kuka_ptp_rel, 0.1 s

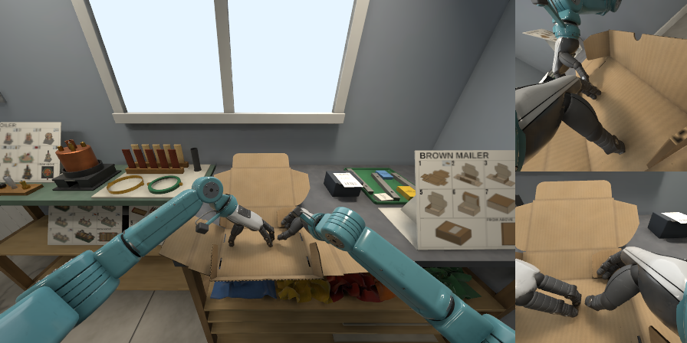R joints 55 30 -44 109 29 -71 88, 609 -83 832, 16 62 -76, 93 -35 -9, 50, tips 15 14 124, 21 79 126, 4 79 125. L joints 75 17 -54 76 82 -76 -44, 572 20 815, 1 -3 -100, -2 100 -3, 96, tips 15 13 122, 21 -106 124, 4 -107 125. Torso joints 180. Base. Head 0 29. Camera 214 0 1259, 88 0 -48, 0 -100 0

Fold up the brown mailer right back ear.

R: PTP_REL {A1 -1.39, A2 2.84, A3 2.34, A4 1.32, A5 4.79, A6 2.99, A7 -1.80}
R: GRIP(50.1)
L: GRIP(88.7)
